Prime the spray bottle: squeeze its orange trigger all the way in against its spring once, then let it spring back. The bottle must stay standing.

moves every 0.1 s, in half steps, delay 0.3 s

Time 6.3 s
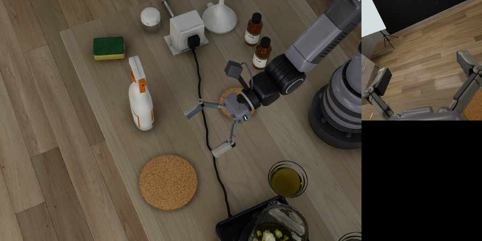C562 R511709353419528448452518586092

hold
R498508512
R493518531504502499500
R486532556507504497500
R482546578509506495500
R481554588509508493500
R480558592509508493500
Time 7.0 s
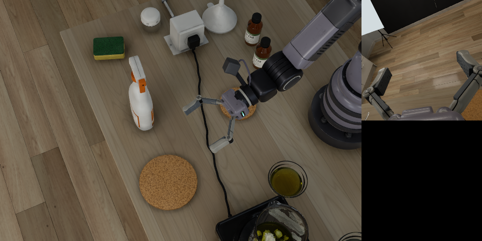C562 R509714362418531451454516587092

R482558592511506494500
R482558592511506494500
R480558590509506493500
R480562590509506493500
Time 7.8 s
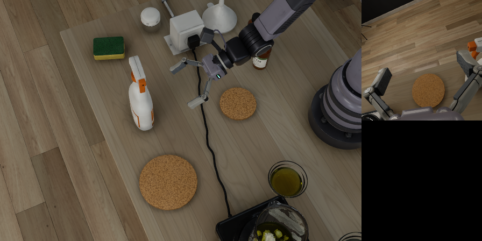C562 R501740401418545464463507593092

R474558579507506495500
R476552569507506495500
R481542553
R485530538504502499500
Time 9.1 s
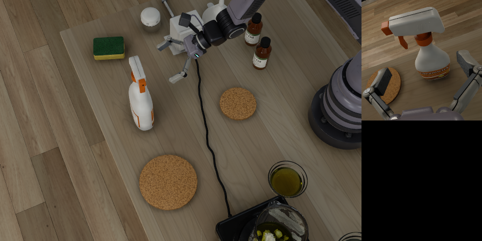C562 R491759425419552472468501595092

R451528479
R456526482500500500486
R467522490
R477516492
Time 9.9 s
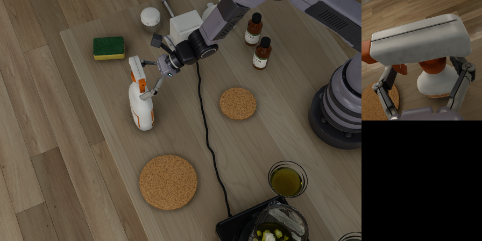C562 R476768418419552473469501595077

R500500500500500500489
hold
hold
R500500502
hold
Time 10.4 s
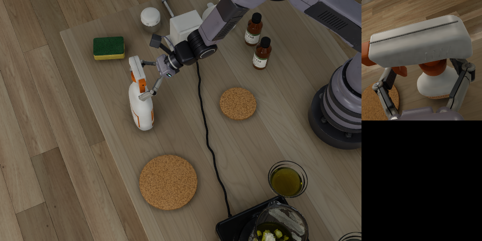C562 R476768418419552473469501595072

hold
R500500500500500500494
R502500502502500500500
R501500506504500501488
R501500506504500501500
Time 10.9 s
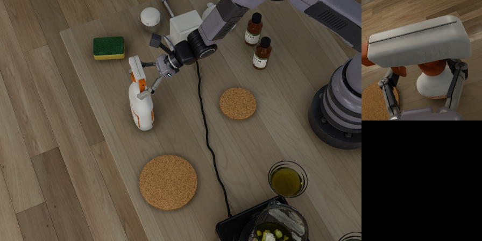C562 R476768418419552473469501595066

R501500506504500503490
R501500504502500502490
R500500502500500500490
R500500500500500500490
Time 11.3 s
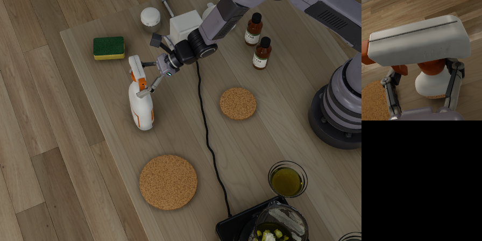C562 R476768419419552474469499595058

R500500500500500500490
R500500500498500500490
R500500498496500497490
R500500498496500497490
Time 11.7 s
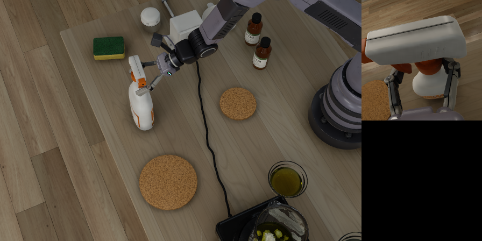C562 R476768420418552475469496595052

R500500498498500500490
hold
hold
hold
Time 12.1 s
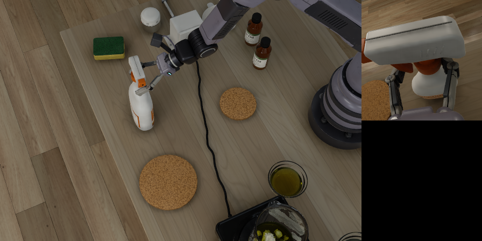C562 R476768420418552475469496595051

R500500498496500499509
R501500496494500497510
R501500494494500497503
R499500496496500499500
R499500494496500499500
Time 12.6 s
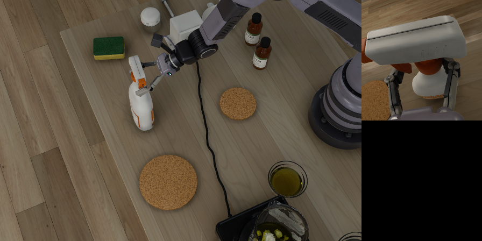C562 R476768419419552475469498595062

R501500494494500499518
R503500496
R506496501496500497529
R515490507
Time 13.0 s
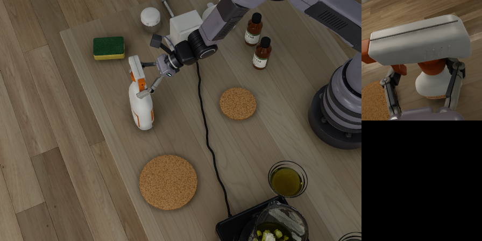C562 R476768418419552474469500595063

R529482511500498500500
R546470514
R560462518500500500500
R567458524
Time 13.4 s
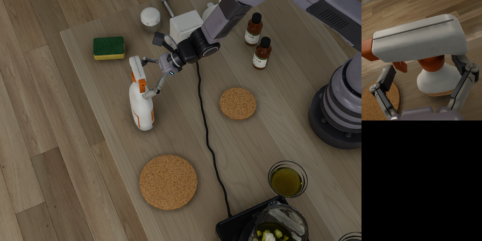C562 R481765420419552472469502595092

R569456524
R559462520
R550468515
R537478510
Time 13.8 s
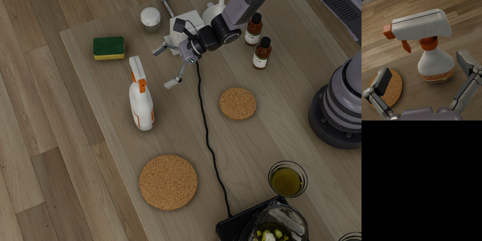C562 R493757424419552473469501595092

R523486508
R510492504
hold
R500500500
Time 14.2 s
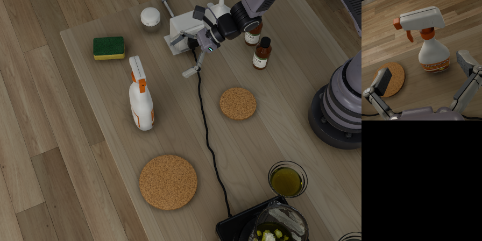C562 R502752427419552473469502595092

hold
hold
hold
hold
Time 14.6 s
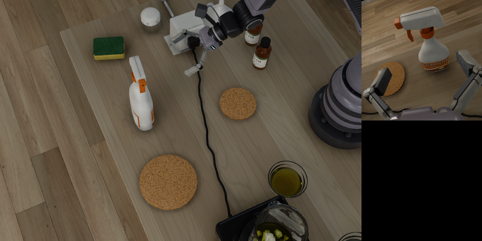C562 R502751427419552473469502595092

hold
hold
hold
hold
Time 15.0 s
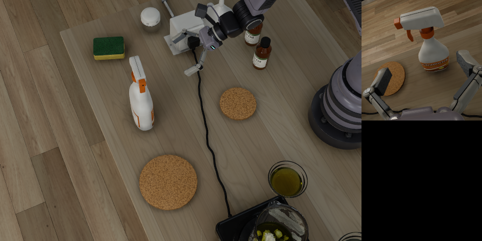C562 R502751427419552473469502595092

hold
hold
hold
hold
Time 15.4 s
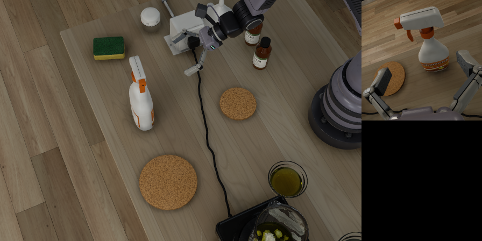C562 R502751427419552473469502595092

done
